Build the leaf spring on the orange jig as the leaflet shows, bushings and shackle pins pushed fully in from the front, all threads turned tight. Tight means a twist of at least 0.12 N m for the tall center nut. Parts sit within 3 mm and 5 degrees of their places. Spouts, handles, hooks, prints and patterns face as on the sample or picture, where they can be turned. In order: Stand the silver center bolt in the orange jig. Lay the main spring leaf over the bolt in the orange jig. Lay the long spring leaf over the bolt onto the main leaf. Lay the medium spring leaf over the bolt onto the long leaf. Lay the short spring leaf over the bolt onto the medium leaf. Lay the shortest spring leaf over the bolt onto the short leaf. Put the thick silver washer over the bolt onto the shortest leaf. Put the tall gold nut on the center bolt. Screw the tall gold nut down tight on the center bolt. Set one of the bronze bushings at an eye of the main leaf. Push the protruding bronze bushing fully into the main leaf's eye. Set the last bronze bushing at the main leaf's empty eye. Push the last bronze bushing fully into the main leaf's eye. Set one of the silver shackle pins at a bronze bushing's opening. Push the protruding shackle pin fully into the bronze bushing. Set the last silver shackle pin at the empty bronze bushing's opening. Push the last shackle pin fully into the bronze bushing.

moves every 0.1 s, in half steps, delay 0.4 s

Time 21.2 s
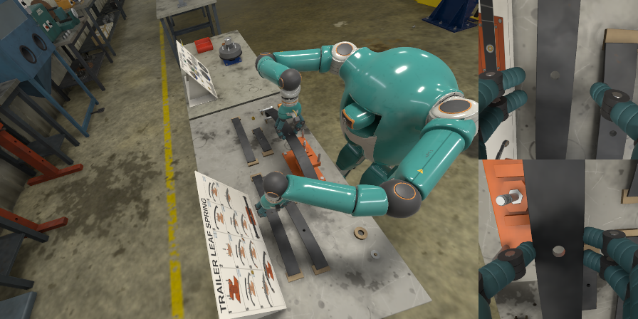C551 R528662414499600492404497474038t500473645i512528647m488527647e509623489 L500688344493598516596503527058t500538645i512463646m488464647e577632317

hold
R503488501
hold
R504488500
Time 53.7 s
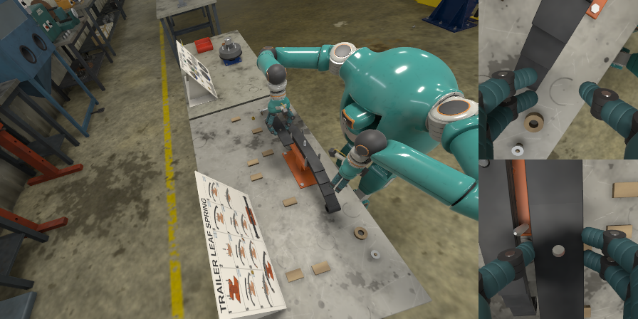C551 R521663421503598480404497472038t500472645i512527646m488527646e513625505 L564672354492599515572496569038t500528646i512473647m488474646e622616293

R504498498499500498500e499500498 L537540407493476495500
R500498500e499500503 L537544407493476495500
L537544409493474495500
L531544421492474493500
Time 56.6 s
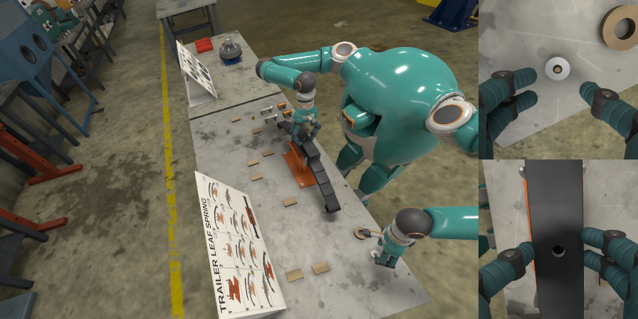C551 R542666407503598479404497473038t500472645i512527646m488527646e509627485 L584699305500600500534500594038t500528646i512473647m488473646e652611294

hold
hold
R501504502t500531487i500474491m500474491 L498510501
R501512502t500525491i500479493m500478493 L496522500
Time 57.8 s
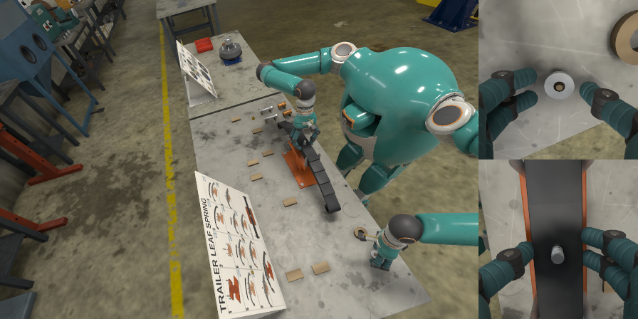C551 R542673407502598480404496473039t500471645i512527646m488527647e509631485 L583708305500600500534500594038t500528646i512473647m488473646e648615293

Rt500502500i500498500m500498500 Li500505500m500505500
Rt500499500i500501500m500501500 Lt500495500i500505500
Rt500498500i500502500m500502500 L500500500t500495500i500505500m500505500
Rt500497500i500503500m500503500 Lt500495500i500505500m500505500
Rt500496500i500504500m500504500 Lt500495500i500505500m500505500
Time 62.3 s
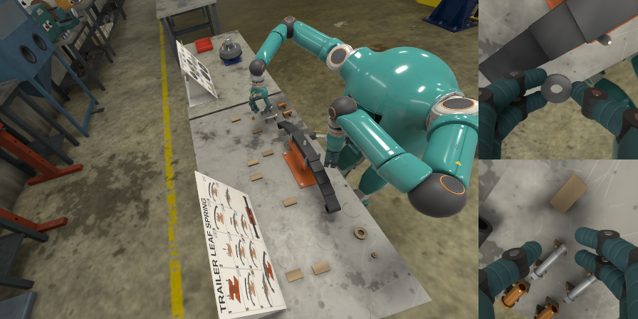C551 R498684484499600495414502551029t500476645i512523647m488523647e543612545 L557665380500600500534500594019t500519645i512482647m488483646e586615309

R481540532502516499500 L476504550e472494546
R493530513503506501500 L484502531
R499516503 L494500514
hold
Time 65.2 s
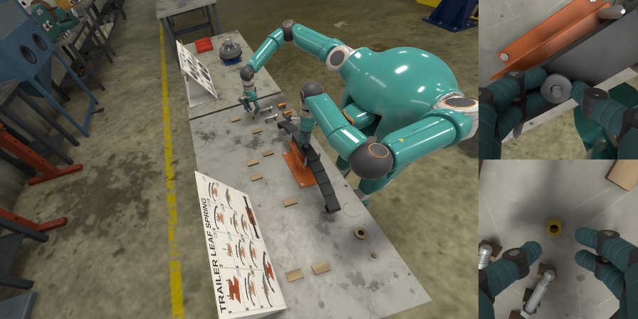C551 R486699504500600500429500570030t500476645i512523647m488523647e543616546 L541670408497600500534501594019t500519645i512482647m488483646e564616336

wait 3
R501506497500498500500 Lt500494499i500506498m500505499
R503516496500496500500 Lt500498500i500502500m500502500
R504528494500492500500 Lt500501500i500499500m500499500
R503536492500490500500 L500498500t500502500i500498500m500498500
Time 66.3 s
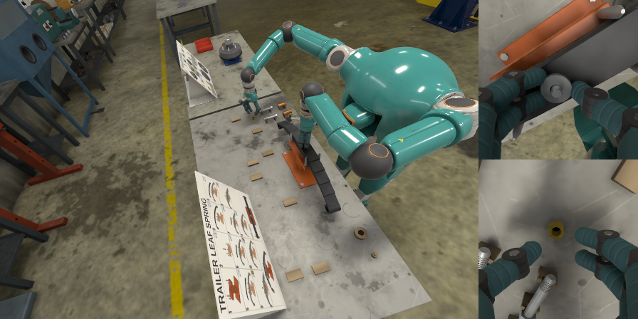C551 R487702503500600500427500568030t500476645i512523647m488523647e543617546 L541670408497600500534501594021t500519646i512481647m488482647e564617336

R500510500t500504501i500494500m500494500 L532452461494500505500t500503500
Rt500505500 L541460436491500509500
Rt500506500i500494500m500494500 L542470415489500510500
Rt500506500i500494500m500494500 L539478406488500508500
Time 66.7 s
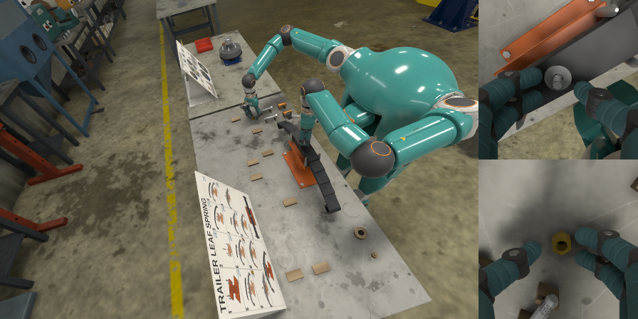C551 R487709502500600500425500566030t500476645i512523647m488523647e541621545 L542665407497600500534501594029t500524646i512477647m488478646e564614336

Rt500505500i500494500m500494500 L535486401489500505500
Rt500506500i500494500m500494500 L531490399491500505500
Rt500501500i500497500m500494500 L528492398494500505500e588494426
Ri500499499m500494499 L527494396492500506500e595494431
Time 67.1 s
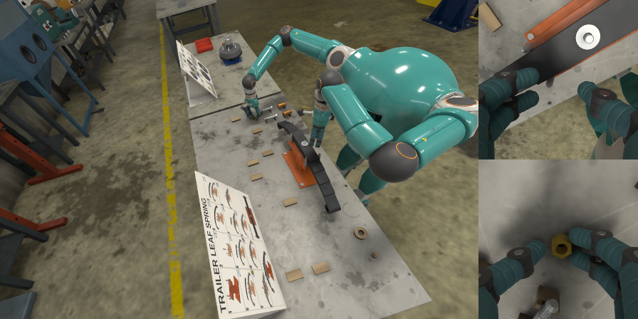C551 R487710502500600500425500566019t500481646i512517647m488517647e541622545 L549657395491599494534509594035t500526646i512475647m488475647e572608326

Rt500505498i500496498m500497498 L526496397491500505500e600496437
Rt500509497i500494498m500496498 L523498396493500504500
Rt500511496i500492497m500495497 L523496396494500505500
Rm500494497 L525498395492500506500
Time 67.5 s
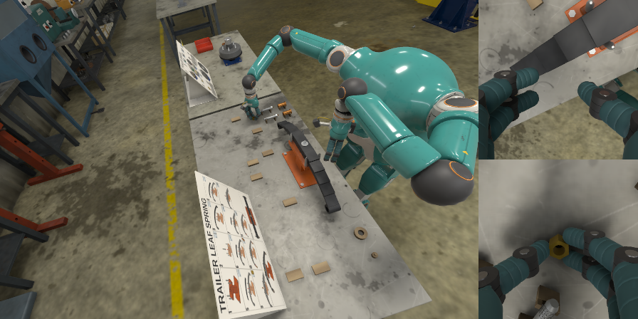C551 R487710502500600500425500566010t500484646i512512648m488511648e541622545 L556654373486598488533516593035t500527646i512475647m488475647e588606309

Ri500492497m500493497 L524498398491498505500
L524498398491498505500
L526496397
L528494398496500502500
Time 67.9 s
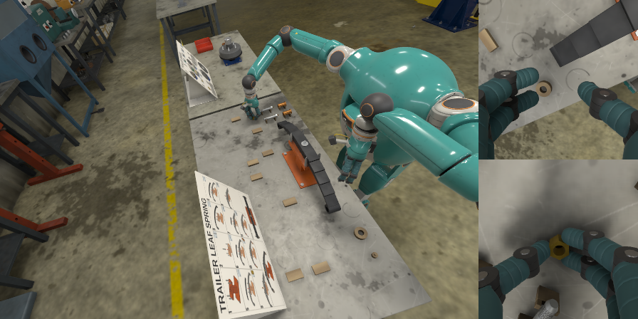C551 R487710502500600500425500566008t500486646i512511647m488510647e541622545 L562653350482597484532522592035t500527646i512475647m488475647e612606297

L529492408
L528492423
L521494444
L514496466
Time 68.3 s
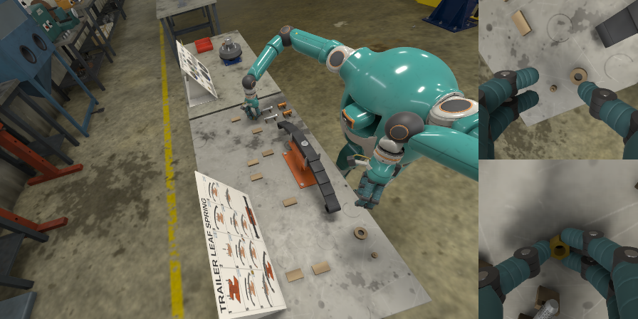C551 R487710502500600500425500566007t500486645i512511647m488510647e541622545 L567653328479595479531527591035t500527646i512475647m488475647e637605294

L506498486
hold
L500500500
hold
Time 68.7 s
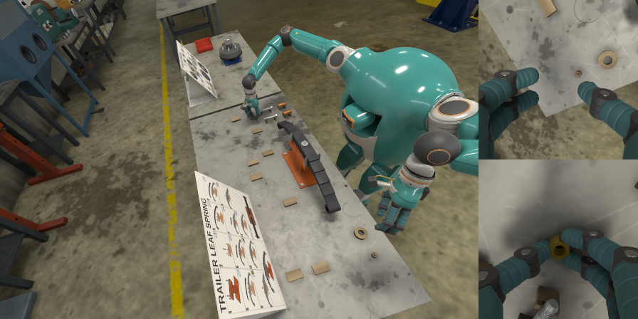C551 R487710502500600500425500566007t500486645i512511647m488510647e541622545 L573651311478595478531528591035t500527646i512475647m488475647e655601298

R500500500
R500490500
R500478500500498500500
R502466495500494500500
R507462487500486500500
R515462477500476500500
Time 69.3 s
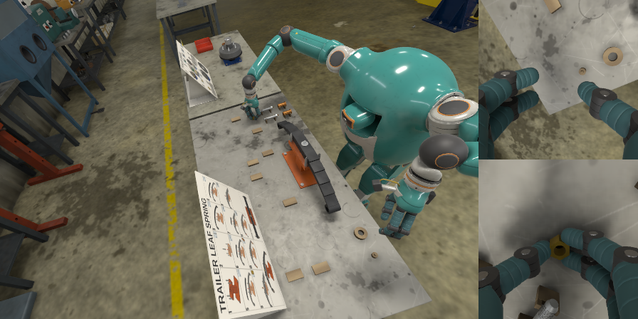C551 R487710502500600500425500566007t500486645i512511647m488510647e541622545 L574651309478595478531528591035t500527646i512475647m488475647e657601298

R522464464500470500500
R527464452500464500500
R532466443501462497500
R535464433501462497500
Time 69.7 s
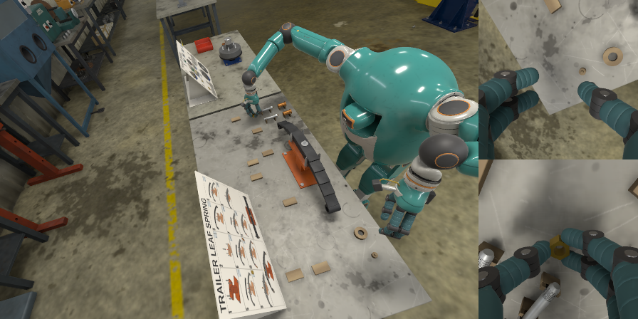C551 R489703500500600500420500560007t500486645i512511647m488510647e542618546 L574651309478595478531528591035t500527646i512475647m488475647e657601298

R538464424499462498500
R539462419500462500500
R540460416500462500500
R538458413499462498500e458520466
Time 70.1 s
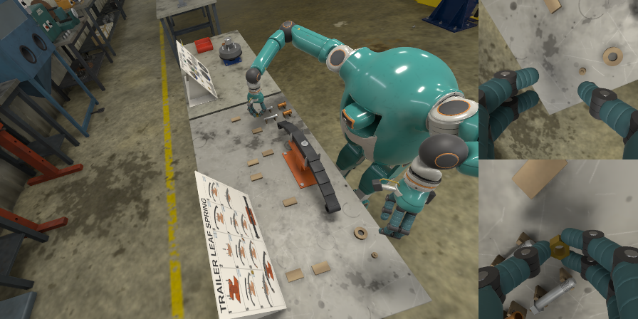C551 R495695490500600500407500537007t500486645i512511647m488510647e542617545 L574651309478595478531528591035t500527646i512475647m488475647e657601298

R539458410499462498500e450518451
R540458407499462498500e447524444
R538454408500464500500
R539462410501462497500
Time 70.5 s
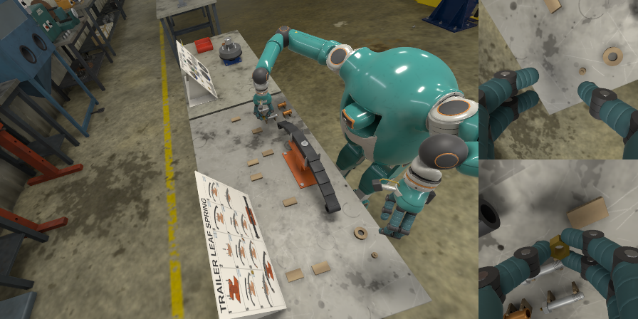C551 R504687473499600500400499509007t500486645i512511647m488510647e536620541 L574651309478595478531528591035t500527646i512475647m488475647e657601298

R536456412499462498500
R535460415499462498500
R533462420500462500500e459496415
R533466425500462500500e468476420
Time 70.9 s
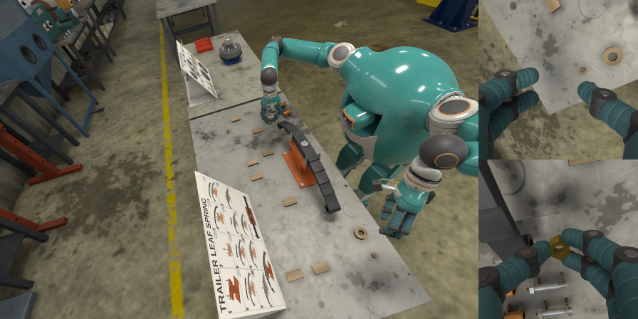C551 R512677454499600500402499481007t500486645i512511647m488510647e525625529 L574651309479595478531528591035t500527646i512475647m488475647e657601298

R532468427499462498500e475468425
R530472435499462498500e482464435
R528478441500462500500e486470438
R529480447498462501500e490482440
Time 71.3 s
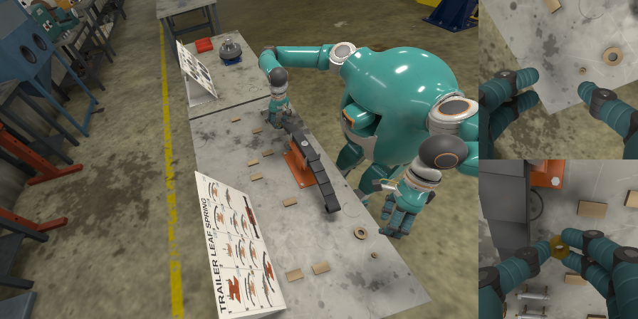C551 R520669436499600500412500453007t500486645i512511647m488510647e515626511 L574651309478595478531528591035t500527646i512475647m488475647e657601298

R530484453497462499500e493490447
R528490459499462498500e497478454
R528492463500464500500e499474458
R528498467500468500500e499488462
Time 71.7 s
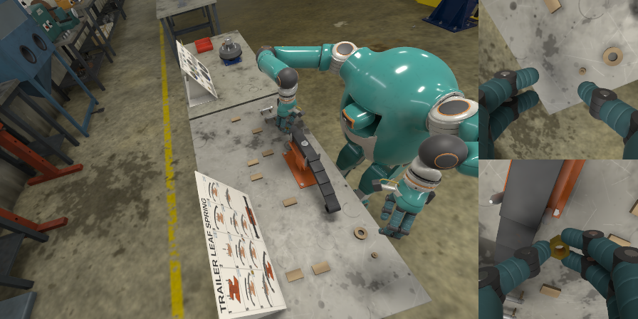C551 R526663422499600500428500430007t500486645i512511647m488510647e511619496 L574651309478595478531528591035t500527646i512475647m488475647e657601298

R529500474500472500500
R525502478500480500500
R520504485500488500500
R510502493500494500500
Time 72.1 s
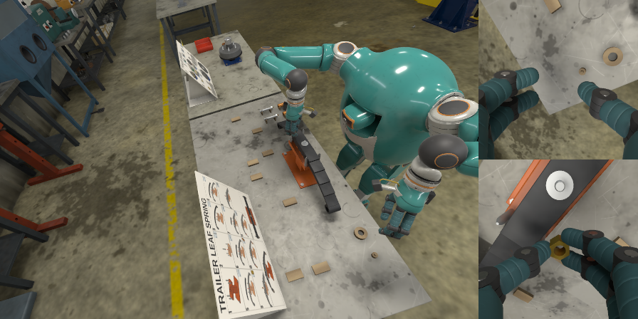C551 R533661414500600500450500413007t500486645i512511647m488510647e510615485 L574651309478595478531528591035t500527646i512475647m488475647e657601298

hold
hold
hold
R502500499
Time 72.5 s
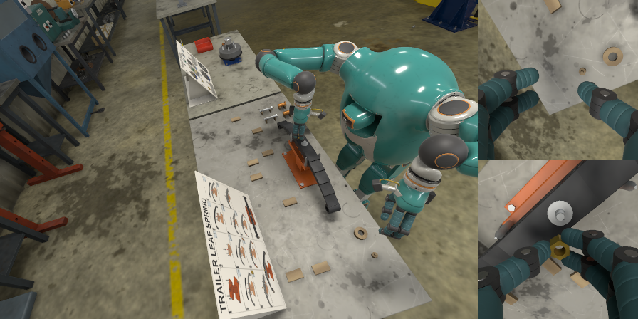C551 R538662410500600500462500408007t500486645i512511647m488510647e510615479 L574651309478595478531528591035t500527646i512475647m488475647e657601298

R503502496
R504502495
R505504497
R507504496
R509506495
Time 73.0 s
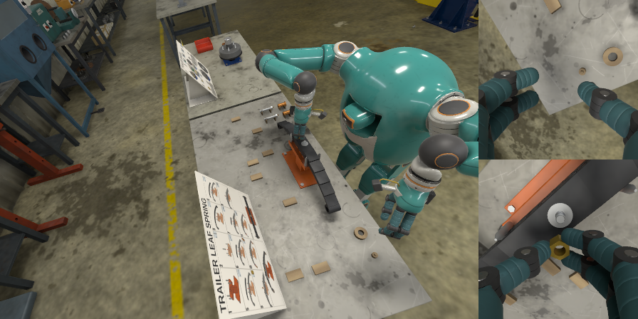C551 R538662410500600500462500407007t500486645i512511647m488510647e510615478 L574651309478595478531528591035t500527646i512475647m488475647e657601298

R511506495
R511506495
R509504495
R509504495
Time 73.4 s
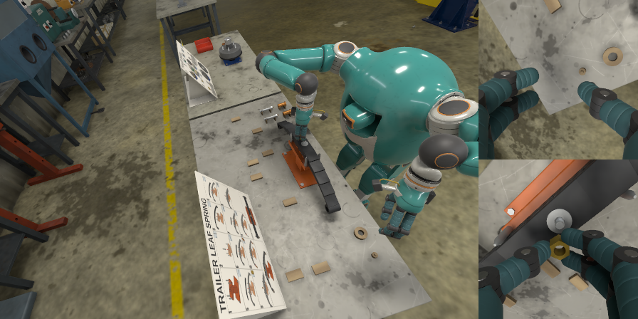C551 R539662409500600500462500407007t500486645i512511647m488510647e510616477 L574651309478595478531528591035t500527646i512475647m488475647e657601298

R507506496
R505510497
R504510498
R502510499
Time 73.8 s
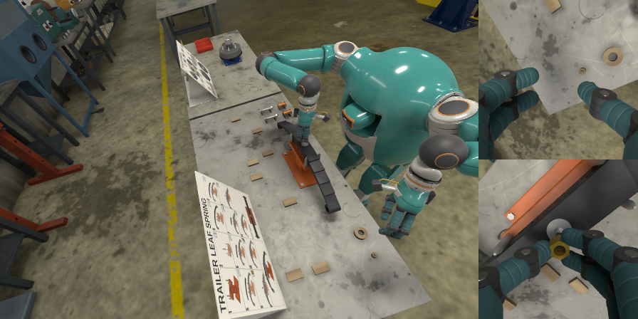C551 R541664408500600500462500407007t500486645i512511647m488510647e510616475 L574651309478595478531528591035t500527646i512475647m488475647e657601298

R500512500
R500512500
R500510500
R500506500
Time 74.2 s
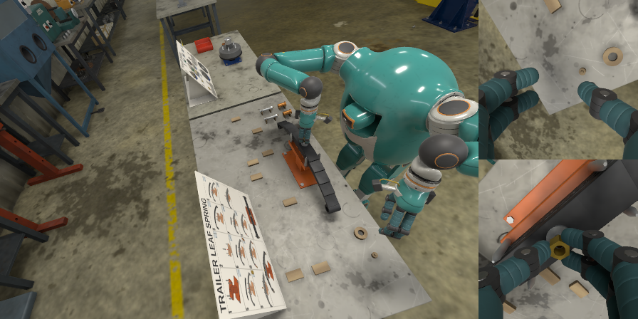C551 R542665407500600500462500407007t500486645i512511647m488510647e510617474 L574651309478595478531528591035t500527646i512475647m488475647e657601298

R501504502
hold
R500500500
hold
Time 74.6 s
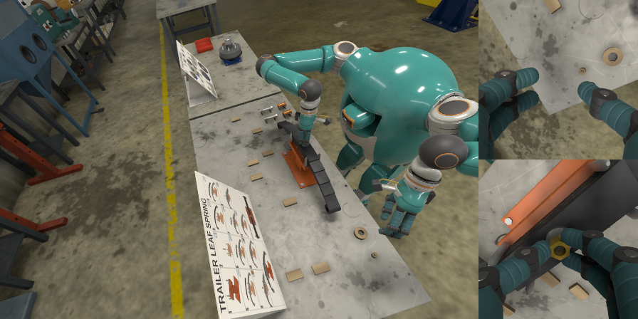C551 R542668407500600500462500407007t500486645i512510647m488510647e509619474 L574651309478595478531528591035t500527646i512475647m488475647e657601298

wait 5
R501500502t500513494i500490496m500490496
R501500502500506500500t500517492i500487494m500487494
R501500502498536501500
R501500502498570501500m500486494
R502500499500592500500m500487494
R502500499499604498500
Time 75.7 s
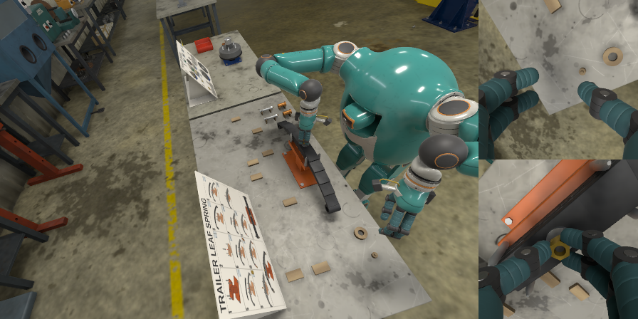C551 R542668408500600500462500408006t500487645i512510647m488510647e509619474 L574651309478595478531528591035t500527646i512475647m488475647e657601298

R501500497499608498500e501484502
R502500499500610500500
R502500499500610500500
R499500498498608501500
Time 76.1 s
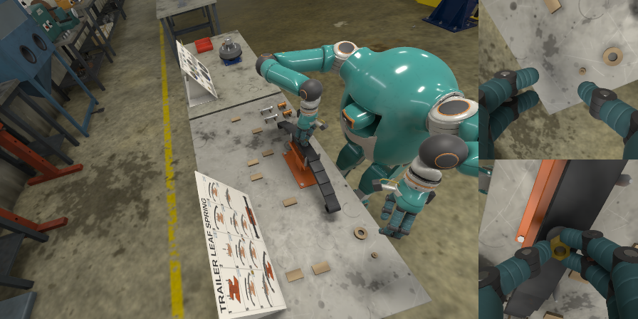C551 R542668408499600500420500440005t500487645i512510646m488509646e509618475 L574651309478595478531528591035t500527646i512475647m488475647e657601298

R499500498497608499500
R499500498499610498500e504482503
R499500498499610498500
R499500498500610500500
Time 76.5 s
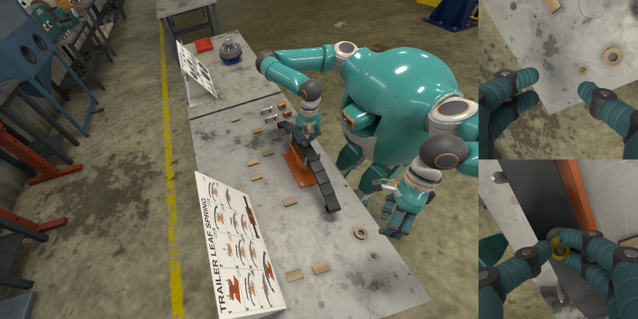C551 R543668407500600500401500516005t500487645i512510646m488509646e510615475 L574651309478595478531528591035t500527646i512475647m488475647e657601298

R500500500500608500500
R500500500500610500500
R499500498498610501500e502484504
R499498498497608499500
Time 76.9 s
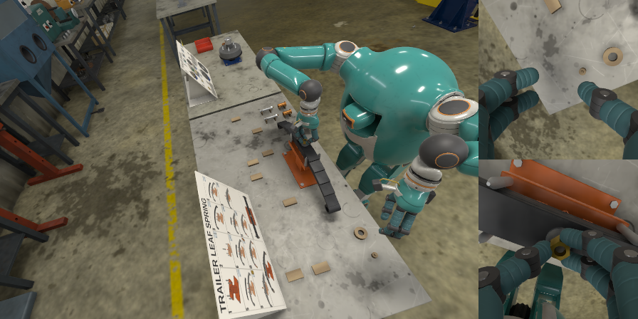C551 R542668407500600500443500582005t500487645i512510646m488509646e510612475 L574651309478595478531528591035t500527646i512475647m488475647e657601298

R498498501499608498500
R498498501499610498500e505480502
R500498500500610500500
R500500500500608500500
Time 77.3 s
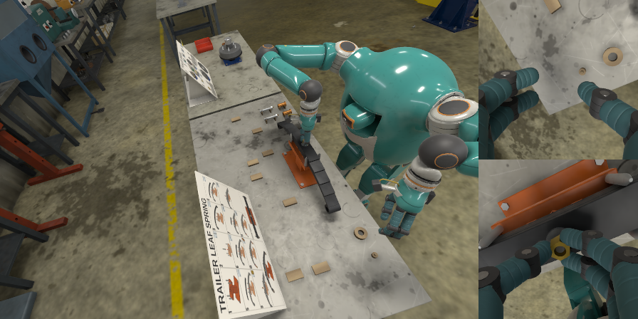C551 R542668407499600500520500598005t500487645i512510646m488509646e511609475 L574651309478595478531528591035t500527646i512475647m488475647e657601298

R498500501500608500500
R498498501497610499500
R500498500497610499500e506478504
R500498500500608500500
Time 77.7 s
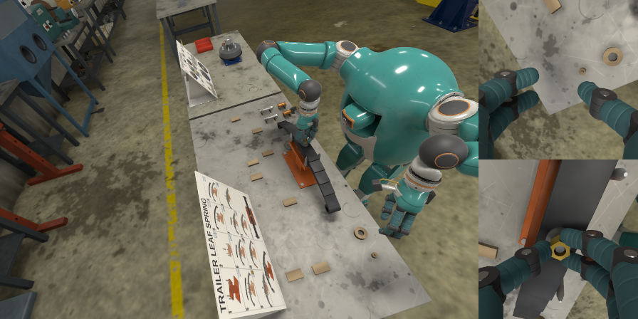C551 R542668407500600500584500554005t500487645i512510646m488509646e512605476 L574651309478595478531528591035t500527646i512475647m488475647e657601298

R500498500500600500500
R500498500500586500500
R500498500499554498500
hold
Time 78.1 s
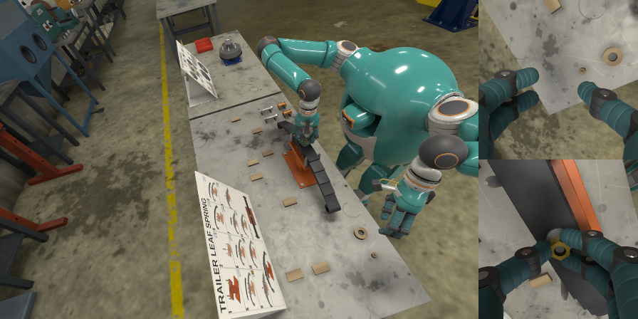C551 R542668407500600500597500477005t500487645i512510646m488509646e512602476 L574651309478595478531528591035t500527646i512475647m488475647e657601298

hold
R500498500
Rt500513494i500491496m500490496
Rt500504498i500497499m500497499
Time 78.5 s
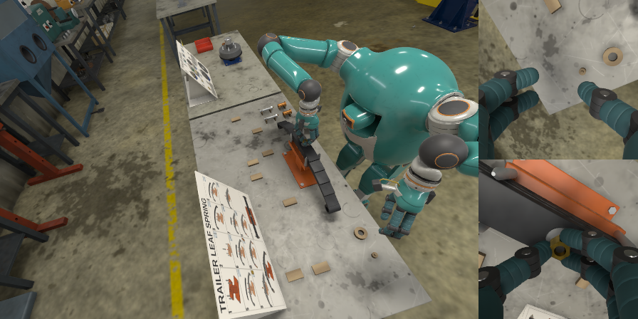C551 R542668408500600500573500432005t500487645i512510646m488509646e513599476 L574651309478595478531528591035t500527646i512475647m488475647e657601298

Rt500499500i500501500m500501500
Rt500498500i500502500m500502500
Rt500497500i500503500m500503500
Rt500496500i500504500m500504500
R500500500t500494500i500508500m500508500
Rt500497500i500508500m500509500
Ri500505500m500505500
hold
R500500500501494502500i500499500
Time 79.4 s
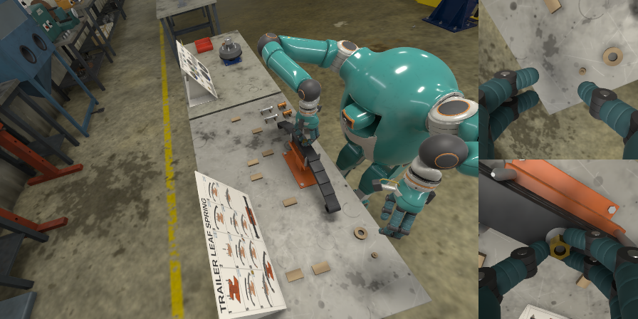C551 R542668408500600500573500432013t500483645i512513647m488513647e513599477 L574651309478595478531528591035t500527646i512475647m488475647e657601298

R500500500501464502500i500499500m500499500
R500500500500428500500
R500502500500404500500e496512502
R499500498500394500500
